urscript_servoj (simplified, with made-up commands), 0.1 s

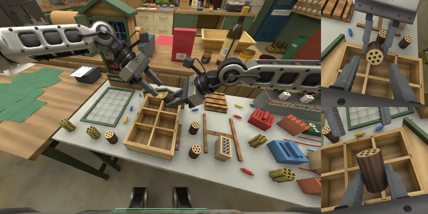R joints 94 51 -102 119 -82 37 -14, 411 -42 144, 17 69 -71, 97 -24 0, 35. L joints 98 38 -97 98 -48 57 -57, 425 13 199, -16 -69 -71, -97 24 0, 50. Torso joints 392. Base. Head 0 49. Camera 118 0 443, 66 0 -75, 0 -100 0
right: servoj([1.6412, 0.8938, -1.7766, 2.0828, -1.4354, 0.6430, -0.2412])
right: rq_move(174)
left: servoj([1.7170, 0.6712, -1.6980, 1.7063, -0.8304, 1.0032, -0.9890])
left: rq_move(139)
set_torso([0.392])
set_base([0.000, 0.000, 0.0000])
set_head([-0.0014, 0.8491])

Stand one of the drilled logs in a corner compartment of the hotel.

right: servoj([1.6412, 0.8939, -1.7766, 2.0826, -1.4347, 0.6431, -0.2422])
right: rq_move(197)
left: servoj([1.6956, 0.6391, -1.7126, 1.7158, -0.8579, 0.9560, -0.9698])
set_head([-0.0014, 0.8474])
